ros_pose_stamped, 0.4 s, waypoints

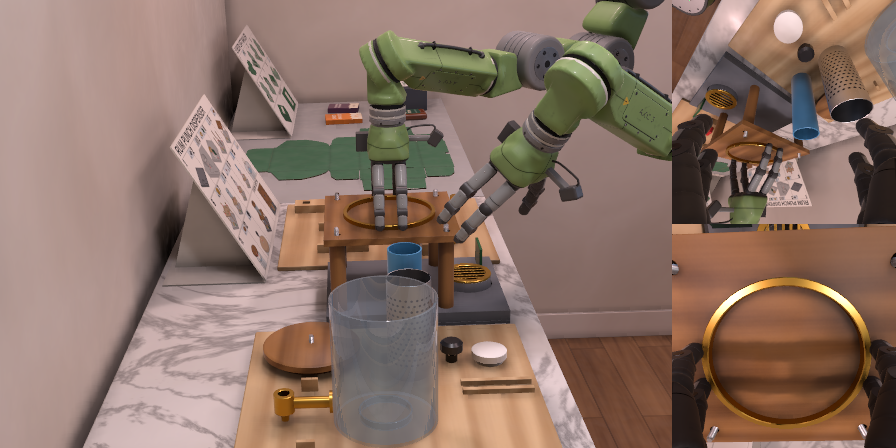R 598 12 166, 1 -1 -100, 17 99 -1, 126, tips 19 -79 144, 18 84 142, -18 83 141, -18 -79 144. L 512 273 242, 33 -47 -82, 82 57 0, 126, tips 18 74 146, 18 -74 147, -18 -74 147, -18 74 146. Base. Camera 914 1474 697, -14 -93 -35, -99 17 -4
right_pose: {position: {x: 0.5975, y: 0.0117, z: 0.1655}, orientation: {x: 0.086, y: 0.996, z: -0.004, w: 0.003}}
right_gripper: {position: 0.1261}
right_thumb: {thumb_x: 0.0188, thumb_y: -0.0794, thumb_z: 0.1438}
right_index: {index_x: 0.0184, index_y: 0.0836, index_z: 0.1416}
right_middle: {middle_x: -0.0184, middle_y: 0.0832, middle_z: 0.1413}
right_ring: {ring_x: -0.0184, ring_y: -0.0795, ring_z: 0.1439}
left_pose: {position: {x: 0.5122, y: 0.2733, z: 0.2420}, orientation: {x: 0.443, y: 0.845, z: -0.139, w: 0.266}}
left_gripper: {position: 0.1261}
left_thumb: {thumb_x: 0.0183, thumb_y: 0.0740, thumb_z: 0.1462}
left_index: {index_x: 0.0184, index_y: -0.0741, index_z: 0.1468}
left_middle: {middle_x: -0.0184, middle_y: -0.0740, middle_z: 0.1468}
left_ring: {ring_x: -0.0184, ring_y: 0.0737, ring_z: 0.1465}
base: {forward: 0.0000, left: 0.0000, turn_left: 0.000}

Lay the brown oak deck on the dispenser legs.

right_pose: {position: {x: 0.5978, y: 0.0116, z: 0.1710}, orientation: {x: 0.086, y: 0.996, z: -0.002, w: 0.003}}
right_thumb: {thumb_x: 0.0187, thumb_y: -0.0886, thumb_z: 0.1369}
right_index: {index_x: 0.0184, index_y: 0.0899, index_z: 0.1364}
right_middle: {middle_x: -0.0184, middle_y: 0.0910, middle_z: 0.1350}
right_ring: {ring_x: -0.0184, ring_y: -0.0884, ring_z: 0.1371}
left_pose: {position: {x: 0.5125, y: 0.2732, z: 0.2419}, orientation: {x: 0.443, y: 0.845, z: -0.139, w: 0.266}}
left_thumb: {thumb_x: 0.0183, thumb_y: 0.0731, thumb_z: 0.1467}
left_index: {index_x: 0.0184, index_y: -0.0740, index_z: 0.1470}
left_middle: {middle_x: -0.0184, middle_y: -0.0739, middle_z: 0.1469}
left_ring: {ring_x: -0.0184, ring_y: 0.0738, ring_z: 0.1465}
base: {forward: 0.0001, left: 0.0000, turn_left: 0.000}
